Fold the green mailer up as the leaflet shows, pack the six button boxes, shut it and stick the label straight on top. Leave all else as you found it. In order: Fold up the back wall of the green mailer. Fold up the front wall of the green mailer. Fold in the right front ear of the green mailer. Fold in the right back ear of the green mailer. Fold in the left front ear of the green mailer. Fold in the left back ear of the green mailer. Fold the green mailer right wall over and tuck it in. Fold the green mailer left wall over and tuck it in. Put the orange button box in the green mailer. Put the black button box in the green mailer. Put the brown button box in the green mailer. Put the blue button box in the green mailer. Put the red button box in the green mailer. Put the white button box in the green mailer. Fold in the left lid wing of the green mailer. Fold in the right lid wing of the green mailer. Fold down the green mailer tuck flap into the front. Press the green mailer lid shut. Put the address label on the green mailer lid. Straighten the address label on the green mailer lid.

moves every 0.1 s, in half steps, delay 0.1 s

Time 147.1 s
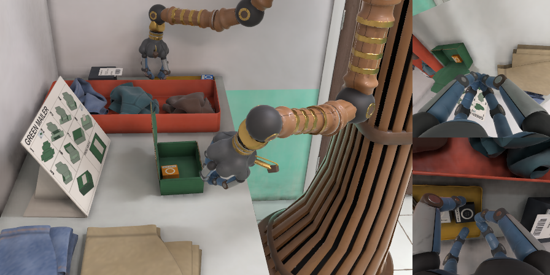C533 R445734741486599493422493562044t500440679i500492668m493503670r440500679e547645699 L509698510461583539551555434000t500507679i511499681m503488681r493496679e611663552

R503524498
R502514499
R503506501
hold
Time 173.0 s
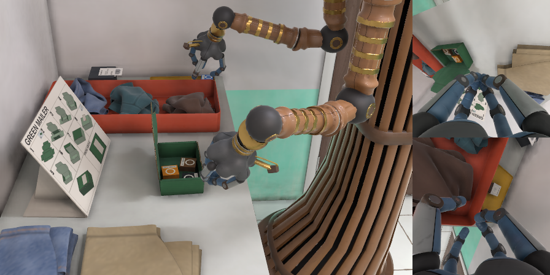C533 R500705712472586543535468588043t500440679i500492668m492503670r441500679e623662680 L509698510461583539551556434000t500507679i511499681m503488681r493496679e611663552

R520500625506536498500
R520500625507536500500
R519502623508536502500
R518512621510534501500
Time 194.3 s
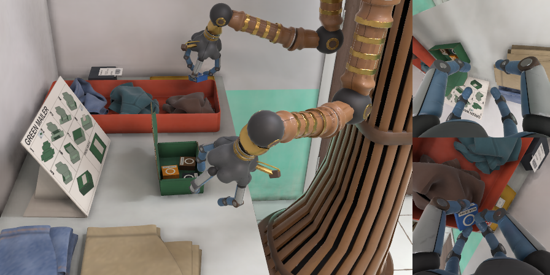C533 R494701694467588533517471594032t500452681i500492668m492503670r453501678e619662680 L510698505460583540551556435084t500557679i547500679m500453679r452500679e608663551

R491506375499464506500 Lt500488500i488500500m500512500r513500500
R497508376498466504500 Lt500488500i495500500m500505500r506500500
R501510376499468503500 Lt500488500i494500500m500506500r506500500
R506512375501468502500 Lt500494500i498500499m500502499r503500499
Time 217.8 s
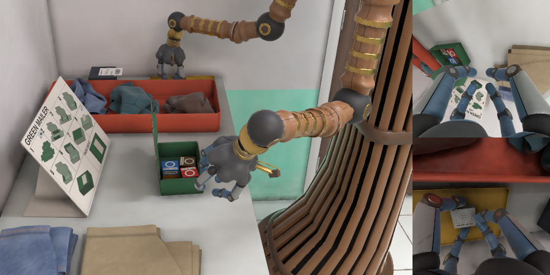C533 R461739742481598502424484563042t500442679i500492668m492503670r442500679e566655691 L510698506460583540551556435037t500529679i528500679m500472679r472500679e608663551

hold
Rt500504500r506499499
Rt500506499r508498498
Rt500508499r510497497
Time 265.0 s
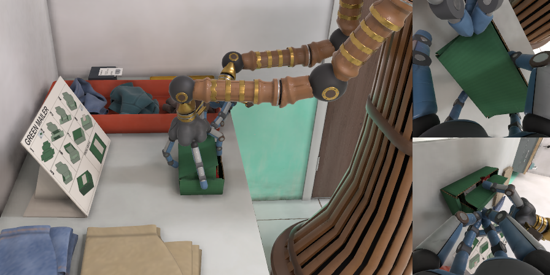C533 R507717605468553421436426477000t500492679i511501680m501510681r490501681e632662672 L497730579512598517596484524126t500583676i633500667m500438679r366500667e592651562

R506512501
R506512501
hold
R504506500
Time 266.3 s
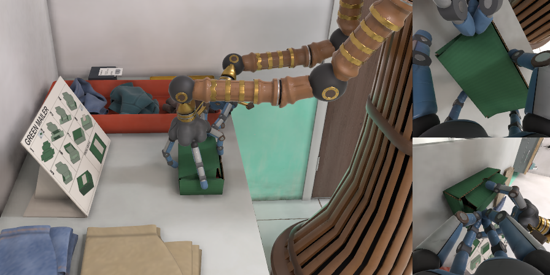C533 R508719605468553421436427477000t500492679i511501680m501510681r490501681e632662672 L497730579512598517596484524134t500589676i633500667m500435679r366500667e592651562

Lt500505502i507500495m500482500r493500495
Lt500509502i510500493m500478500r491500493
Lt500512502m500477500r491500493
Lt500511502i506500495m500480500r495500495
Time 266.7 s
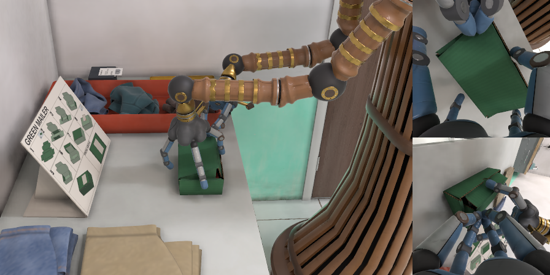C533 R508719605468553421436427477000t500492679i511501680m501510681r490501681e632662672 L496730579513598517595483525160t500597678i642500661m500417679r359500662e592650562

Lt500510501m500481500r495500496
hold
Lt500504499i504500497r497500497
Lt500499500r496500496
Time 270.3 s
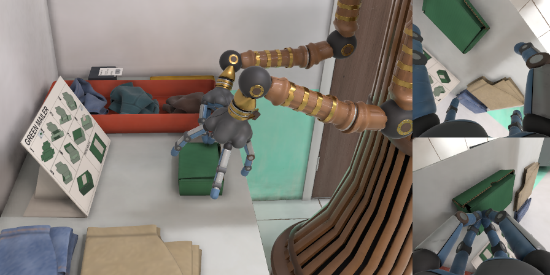C533 R509725602474574438419448471000t500492679i511500680m501510681r490501681e628663668 L510699530464593511593535507191t500605679i646500657m500394679r358500661e634663533

Li498500501r497500497
Lt500501500i490500508m500499500r505500504
Lt500503500i478500515m500497500r519500512
Lt500504500i470500518m500496500r527500515
Li473500514r520500510
Li483500508r513500505
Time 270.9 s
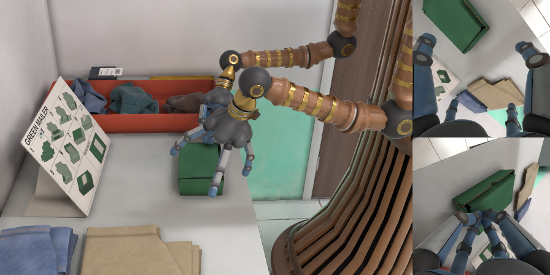C533 R509725602474574438419448471000t500492679i511500680m501510681r490501681e628663668 L510699530464593511593535507195t500608679i627500671m500391679r375500674e634663533

Lr506500501
hold
hold
R505506492509500492500
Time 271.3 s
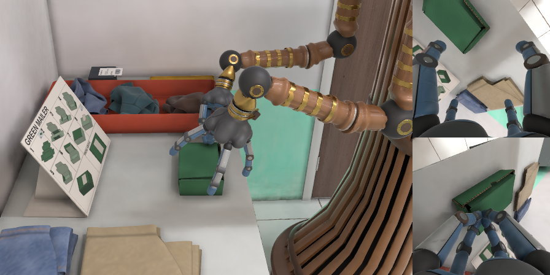C533 R509725602474574438419448471000t500492679i511500680m501510681r490501681e628663668 L510699530464593511593535507195t500609679i610500679m500390679r390500679e634663533

R506512487519500485500
R503512486519500485500
R500512493516500488500
R501510497
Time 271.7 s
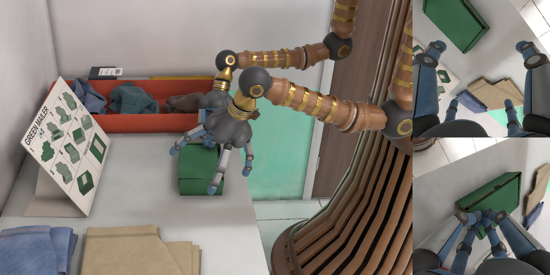C533 R509728600481583447415459466000t500492679i511500680m501510681r490501681e624663665 L509699530464593511593535507195t500609679i610500679m500390679r390500679e634663534

R503510498503500498500
hold
hold
hold
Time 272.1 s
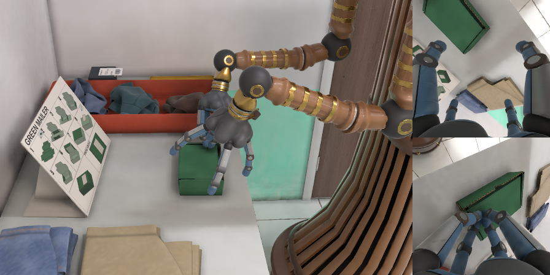C533 R509728600483584449414462466000t500492679i511500680m501510681r490502680e622663663 L510698530464593511593535507195t500609679i610500679m500390679r390500679e634663533

R503454505501512502500t500511492i480500487m499479486r520498487 Lt500496500i495500500m500505500r505500500
R501402516503524505500t500499497i494500494m499494493r505498494
R488390541502534511500t500486500i511500498m499511497r487499499 Lt500496500i495500500r505500500
R474414571500540514500t500483500i516500499m499517499r481500500 Lt500497500i496500500m500504500r505500500
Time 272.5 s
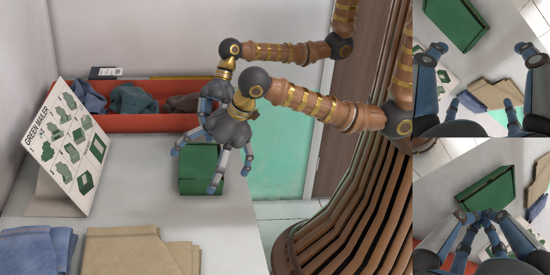C533 R508714603474585454412460476002t500489678i512500679m501510679r489500679e625663666 L509699530464593511593535507191t500606679i605500679m500395679r395500679e634663534

R460448597498540515500t500484501r485500500 Lt500497500i495500500m500504500r505500500
R449476609496540517500t500492500m500511502 Lt500497500r505500500
R445492614494540516500e524496518 Lt500497500i496500500m500503500r505500500
R445498614492538517500 Lt500497500i496500500m500503500r505500500
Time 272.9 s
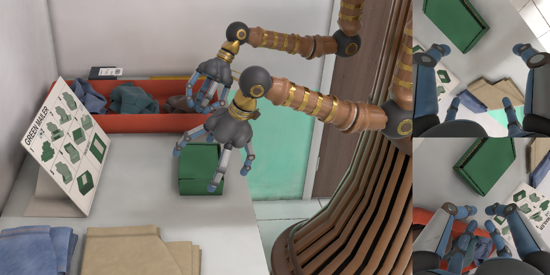C533 R498705625452580464414450504034t500473679i526500679m500526679r473500679e632662670 L510698530464593511593535507183t500602679i600500679m500399679r401500679e634663533

R447502614491536520500 Lt500497500i496500500m500503500r504500500
R449502616490534521500 Lt500497500i496500500m500503500r504500500
R447500617488534522500 Lt500497500i496500500m500503500r505500500
R446502616486534523500 Lt500496500i496500500m500503500
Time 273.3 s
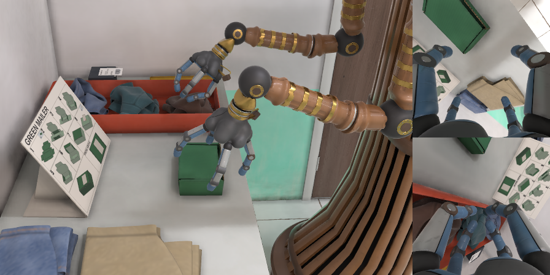C533 R485705651434570473425441530035t500473679i527500679m500527679r473500679e636662672 L510698530464593511593535507175t500597679i595500679m500403680r406500679e634663533

R446502616485532524500 Lt500496500i496500500m500503499r505500500
R446502616483530525500 Lt500497500i496500500m500503499r505500500
R446502616481530526500 Lt500497500i496500500m500503500r505500500
R448502612481528526500 Lt500497500i496500500m500505500r505500500
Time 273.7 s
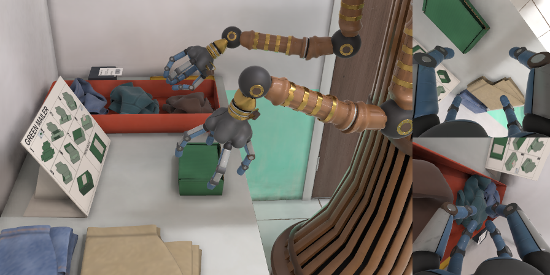C533 R471705676418554482446435554035t500473679i527500679m500527679r473500679e632662669 L510698530464593511593535507166t500593679i590500679m500407679r412500679e634663534

R460502590485522521500 Lt500496500i496500500m500505500r505500500
R475500561490514514500 Lt500496500i496500500r505500500
R489498531495508508500 Lt500496500i495500500m500505500r505500500
Lt500497500i495500500m500505500r505500500
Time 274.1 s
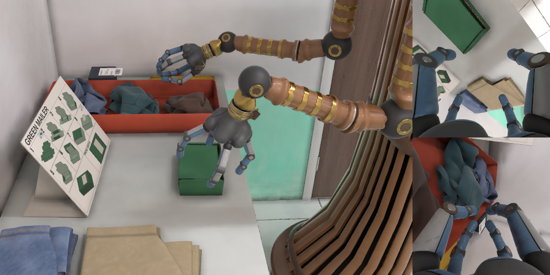C533 R463705694410541489462436567035t500473679i527500679m500527679r473500679e624663666 L509699530464593511593535507157t500588679i586500679m500412679r418500679e634663533

R503498501 Lt500497500i495500500m500505500r505500500
Lt500496500i495500500m500505500r505500500
Lt500496500i495500500m500505500r505500500
Lt500496500i495500500m500505500r505500500
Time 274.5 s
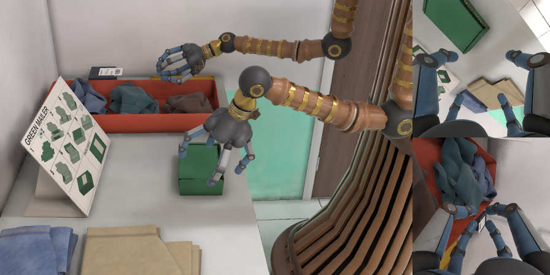C533 R463705694409541490463435567035t500473679i527500679m500527679r473500679e624663666 L510698530464593511593535507148t500585679i581500679m500417679r423500679e634663533

Lt500496500i495500500m500505500r505500500
Lt500496500i495500500m500505500r505500500
Lt500496500i495500500m500505500r505500500 B504493499
Lt500496500i495500500m500505500r505500500 B511482498
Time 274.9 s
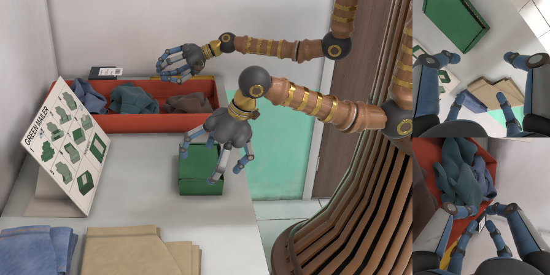C533 R462705694409541490463435567035t500473679i527500679m500527679r473500679e624663666 L509698530464593511593535507137t500580679i575500679m500423679r428500679e634663533

Lt500496500i495500500m500505500r505500500 B518469496
Lt500496500i495500500m500505500r505500500 B523459494
Lt500495500i495500500m500505500r505500500 B527453493
L500498504t500495500i495500500m500505500r505500500 B528451493
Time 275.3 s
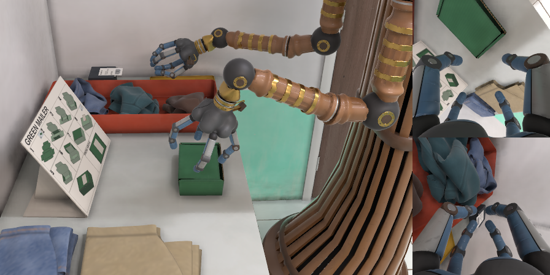C533 R453705711409541491465435568035t500473679i527500679m500527679r473500679e615663677 L498699546464593512593535506126t500574679i569500679m500429679r434500679e624663545

Lt500495500i495500500m500505500r505500500 B527453493
Lt500495500i495500500m500505500r505500500 B524459494
Lt500495500i495500500m500505500r505500500 B519468496
Lt500495500i495500500m500505500r505500500 B512480497
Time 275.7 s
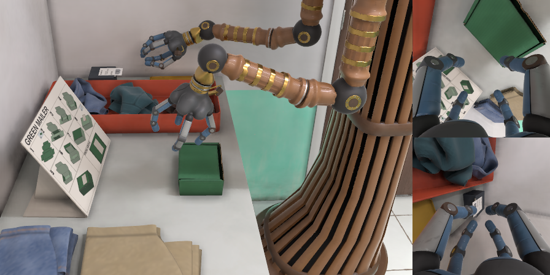C533 R441706734409541493466436568035t500473679i527500679m500527679r473500679e603663697 L483698568465593512594535503114t500568679i563500679m500435679r440500679e609663565

Lt500495500i495500500m500505500r505500500 B505492498
Lt500495500i495500500m500505500r505500500
Lt500495500i495500500m500505500r505500500
L502498499500500500500t500495500i495500500m500505500r505500500
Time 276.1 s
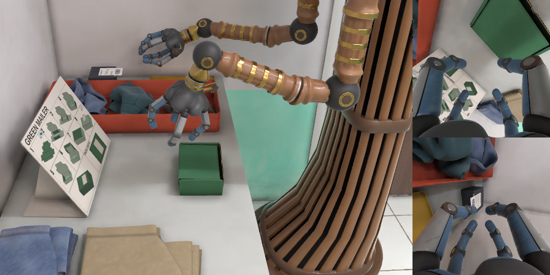C533 R440705737409541493466435568035t500473679i527500679m500527679r473500679e600663703 L481698571465593512593535503102t500562679i558500679m500440679r446500679e606663570

Lt500495500i495500500m500505500r505500500
L497500507t500495500i495500500m500505500r505500500
Lt500495500i495500500m500505500r505500500
Lt500494500i495500500m500505500r505500500
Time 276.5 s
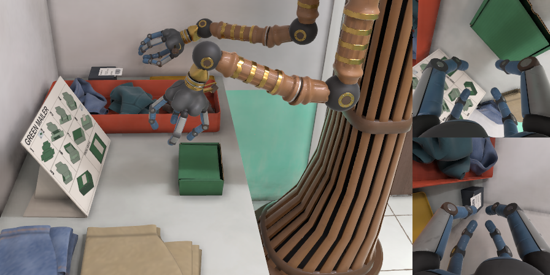C533 R440706737409541493466435568035t500473679i527500679m500527679r473500679e600663702 L480699572465593512594535503090t500556679i552500679m500446679r451500679e605663570

Lt500494500i495500500m500505500r505500500
Lt500495500i495500500m500505500r505500500
Lt500495500i495500500m500505500r505500500
Lt500495500i495500500m500505500r505500500
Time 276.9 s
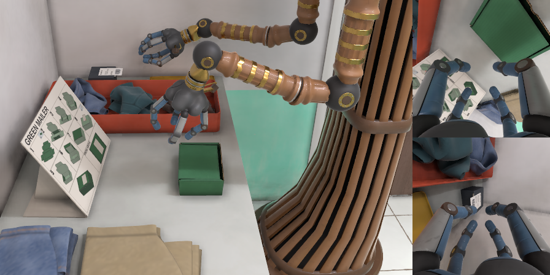C533 R440705737409541493466435568035t500473679i527500679m500527679r473500679e600663703 L481698571465593512594535503078t500549679i546500679m500452679r457500679e605663570

Lt500495500i495500500m500505500r505500500
Lt500495500i495500500m500505500r505500500
Lt500495500i495500500m500505500r505500500
Lt500495500i495500500m500505500r505500500
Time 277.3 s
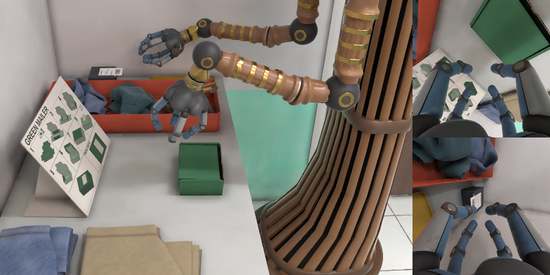C533 R440705737409541493466435568035t500473679i527500679m500527679r473500679e600663703 L480698571465593512594535503066t500543679i541500679m500457679r463500679e605663570

Lt500495500i495500500m500505500r505500500
Lt500495500i495500500m500505500r505500500
Lt500495500i495500500m500505500r505500500
Lt500495500i494500500m500505500r505500500
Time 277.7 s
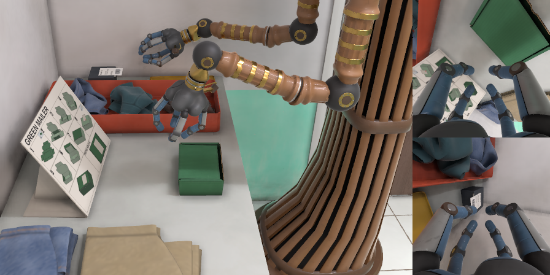C533 R440705737409541493466435568035t500473679i527500679m500527679r473500679e600663703 L480698571465593512594535503054t500537679i535500679m500463679r468500679e605663570

Lt500495500i494500500m500505500r505500500
Lt500495500i494500500m500505500r505500500
Lt500495500i494500500m500505500r506500500
Lt500495500i494500500m500505500r506500500
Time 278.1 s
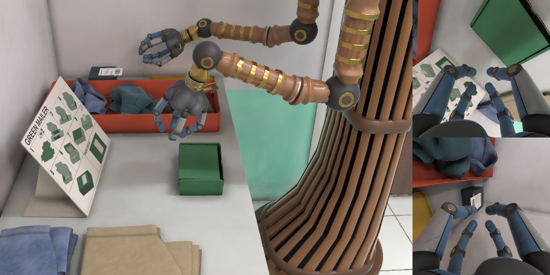C533 R440705737409541493466435568035t500473679i527500679m500527679r473500679e600663703 L480698571465593512594535503043t500531679i529500679m500468679r473500679e605663570

Lt500495500i494500500m500505500r506500500
Lt500495500i494500500m500505500r506500500
Lt500495500i494500500m500505500r506500500
Lt500495500i494500500m500506500r506500500
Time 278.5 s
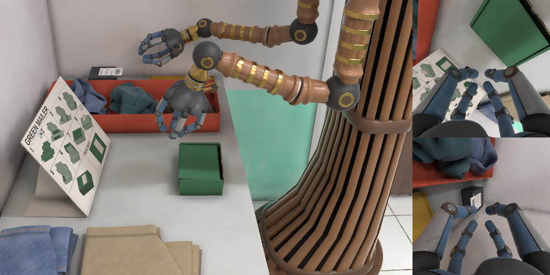C533 R440705737409541493466435568035t500473679i527500679m500527679r473500679e600663703 L480698571465593512594535503030t500524679i522500680m500474679r481500680e605663570

Lt500495500i493500499m500506500r506500499
Lt500495500i493500499m500506500r507500499
Lt500495499i494500499m500506499r506500499
Lt500495500i495500500m500506500r505500500
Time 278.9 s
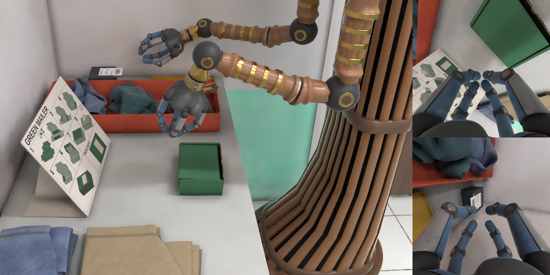C533 R440705737409541493466435568035t500473679i527500679m500527679r473500679e600663703 L480698571465593512594535503019t500519679i515500679m500480679r487500679e605663570

Lt500495500i495500500m500506500r505500500
Lt500495500i495500500m500505500r504500500
Lt500494499i494500499m500507499
R494514506 Lt500493499i495500499m500508499
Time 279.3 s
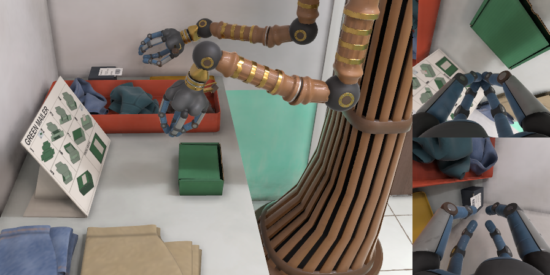C533 R440705737409541493466435568035t500473679i527500679m500527679r473500679e600663703 L480698571465593512594535503009t500514680i510500680m500485680r491500680e605663570

R485540517 Lt500493499
R476554522 Lt500494497i492500496m500509495r508500496
R472556523 Lt500484490i478500486m500523485r522501486
R464552518 Lt500474483i464501474m500537473r535501474
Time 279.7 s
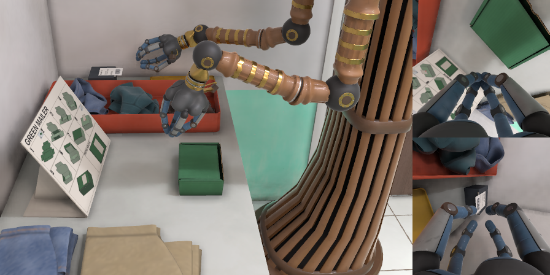C533 R435715741409540493466435568035t500473679i527500679m500527679r473500679e592663700 L480698571465593512594535503005t500512681i510499681m500487681r491499680e605663570

R456546514 Lt500468477i457501464m500545464r543501464
R457534506
R465520501
R480508499
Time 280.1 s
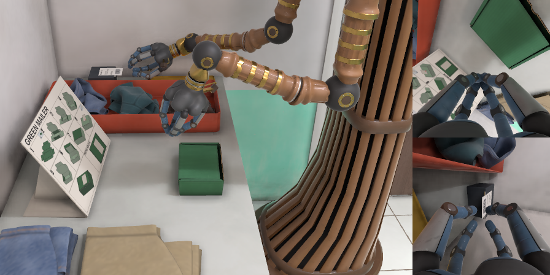C533 R426724743409540493466435568035t500473679i527500679m500527679r473500679e575661697 L480698571465593512594535503002t500510680i508499679m500489680r493499679e605663570

R494502499
hold
hold
hold
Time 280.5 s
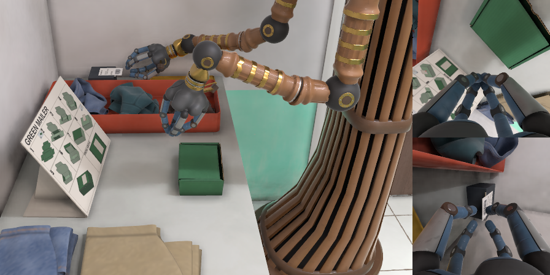C533 R424725743409540493466435568035t500473679i527500679m500527679r473500679e571660696 L481698571465593512594535503002t500510680i508499679m500489680r493499679e605663570

hold
hold
R504498502 L500498500
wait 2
R497498499 L502500499
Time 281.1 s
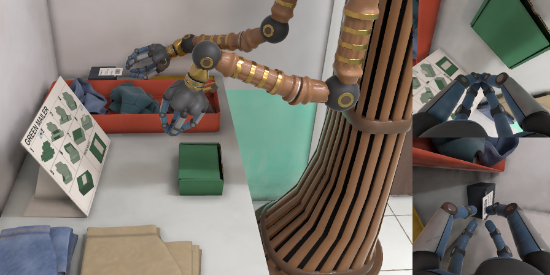C533 R424725744409541493466435568035t500473679i527500679m500527679r473500679e571660696 L480698572465593512594535503002t500510680i508499679m500489680r493499679e605663570

R483502499
R469506496
R462504496
R463504498
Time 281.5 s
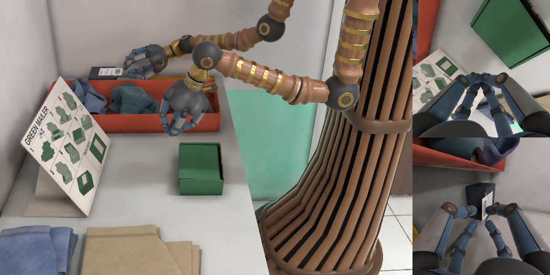C533 R421726744409540493466435568035t500473679i527500679m500527679r473500679e566658696 L480698572465593512594535503002t500510680i508499679m500489680r493499679e605663570

R470502498
R480500499
R491498497
hold
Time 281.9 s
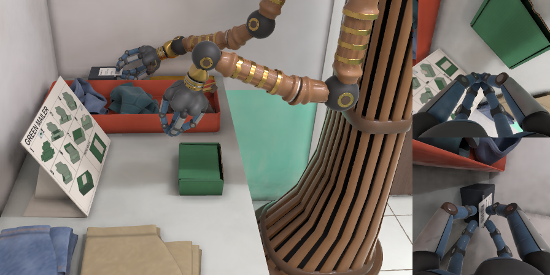C533 R413727743409540493466435568035t500473679i527500679m500527679r473500679e557655697 L480699572465593512594535503002t500510680i508499679m500489680r493499679e605663570

R502496499
hold
Rt500503500i497500500m500497500r503500500
Rt500505500i495500500m500495500r505500500
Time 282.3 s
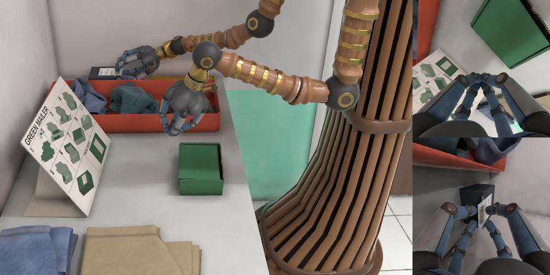C533 R412727743409541493466435568035t500473679i527500679m500527679r473500679e557655697 L480698572465593512594535503002t500510680i508499679m500489680r493499679e605663570

Rm500494500
Rt500505500i495500500m500494500r505500500
Rt500505500i495500500m500494500r505500500
Rt500505500i495500500m500494500r505500500
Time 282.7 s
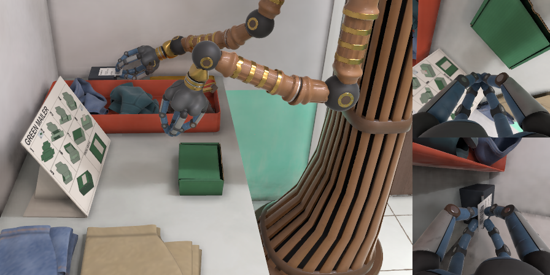C533 R412727743409541493466435568023t500479679i522500679m500521679r478500679e557655697 L480698572465593512594535503002t500510680i508499679m500489680r493499679e605663570

Rt500505500i495500500m500494499r505500500
Rt500505500i494500500m500494499r506500500
Rt500505500i494500500m500494500r506500500
Rt500505500i494500500m500495500r506500500
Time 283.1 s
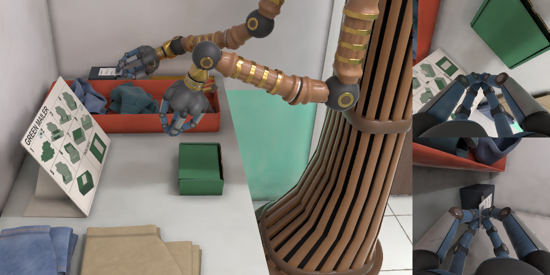C533 R412727743409541493466435568010t500485679i516500679m500514679r484500679e557655697 L480698572465593512594535503002t500510680i508499679m500489680r493499679e605663570

Rt500505500i494500500m500497500r506500500
Rt500501499i498500499m500500499r507500499
Rt500504497i494500496m500493496r506500496
Rt500507495i489500493m500487493r510500493
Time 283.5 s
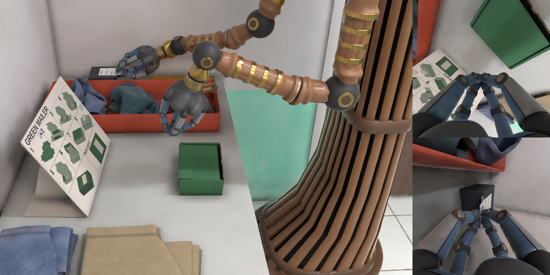C533 R413727743409541493466435568007t500487680i513500681m500514680r488500681e557655697 L480698571465593512594535503002t500510680i508499679m500489680r493499679e605663570

Rt500509495i487500492m500485492r511501492
Rt500507496i489499494m500488494r510501494
Rt500508496i488499493m500487493r511501493
Rt500509495i487499492m500486492r512501492
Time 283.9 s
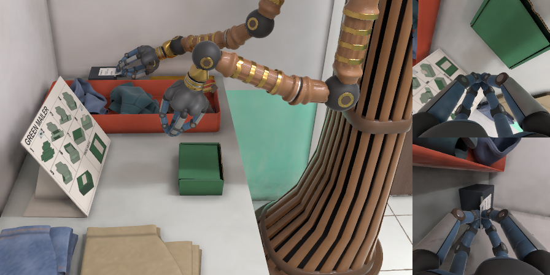C533 R412727743409540493466435568005t500488678i512500679m500512679r489500679e557655697 L480698571465593512594535503002t500510680i508499679m500489680r493499679e605663570

Ri486500492m499485492r513501492
R507498500m499486492
R523488502r512501493
R538478504m500486492
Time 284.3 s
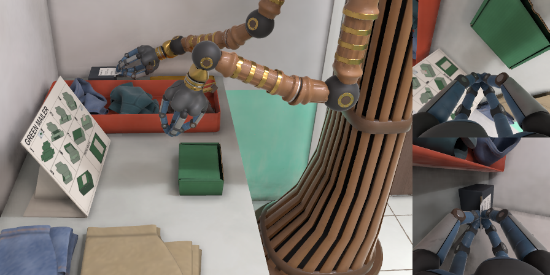C533 R412726743409540493466435568004t500488678i511500679m500511679r489500679e557655697 L480699571465593512594535503002t500510680i508499679m500489680r493499679e605663570

R546466501
R535458499
R526456500
R522454498500500500500
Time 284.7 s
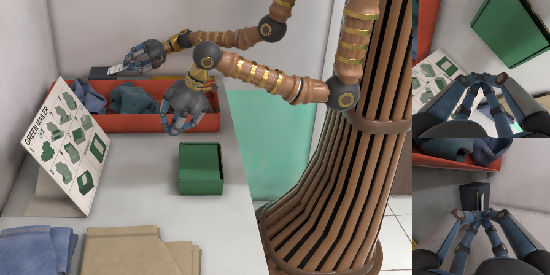C533 R420720744409541494466435568003t500489678i511500678m500511679r489500678e568659696 L480698572465593512594535503002t500510680i508499679m500489680r493499679e605663570

R524442489501498490500
R529428479500498481500
R536422467499498477500
R545420452499498469500
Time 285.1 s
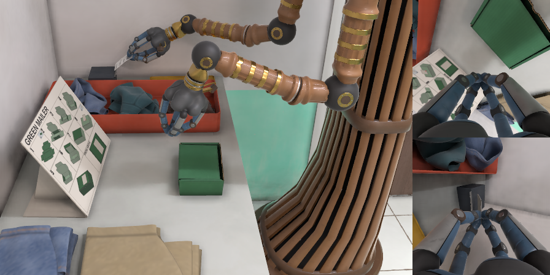C533 R425708742413548493461438568003t500489678i511500678m500511679r489500678e578661696 L480699572465593512594535503002t500510680i508499679m500489680r493499679e605663570

R551428446500500467500
R544448453501500471500
R529468467499500479500
R512484485
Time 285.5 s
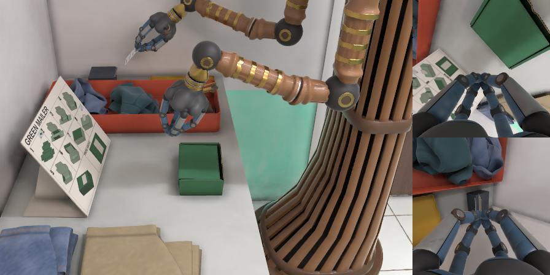C533 R436694731425566493448448568003t500489678i511500678m500511679r489500678e584662697 L480698571465593512594535503002t500510680i508499679m500489680r493499679e605663570

R502496496
R502500499t500507496i488501493m500489494r510501495
Rt500506497i490501494m500491495r507501496
B499501500
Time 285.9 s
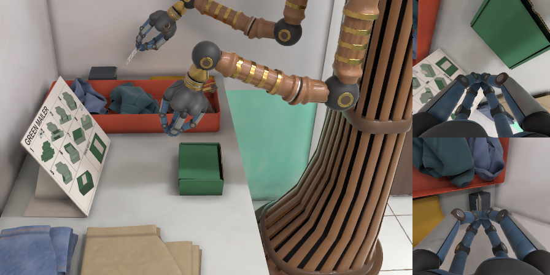C533 R437692729428569493446451568003t500489678i511500678m500511679r489500678e584662696 L480699571465593512594535503002t500510680i508499679m500489680r493499679e605663570

Ri491500495 B496508499
B490519497
B484529495
B479538495
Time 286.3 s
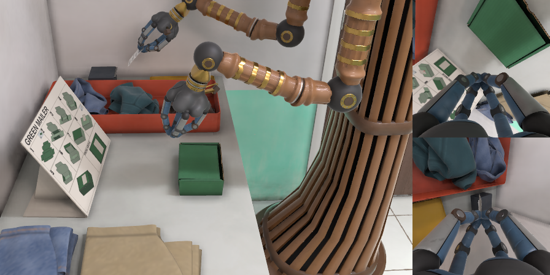C533 R440693728428569493446451569003t500489678i511500678m500511679r489500679e586662693 L482699570465593512594535503002t500510680i508499679m500489680r493499679e607663566

B475546494
B472551492
B470554492
B470554492
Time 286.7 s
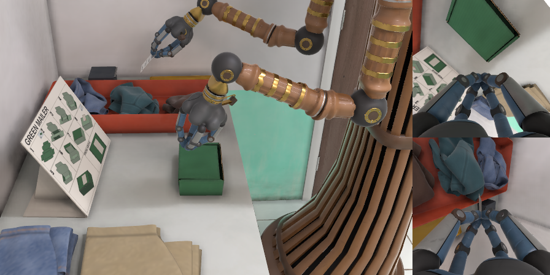C533 R457692709428569495448451570003t500489678i511500678m500511679r489500679e600662675 L495698550465593513594535501002t500510680i508499679m500489680r493499679e618663548

B471553492
B473549493
B476544494
B480537495
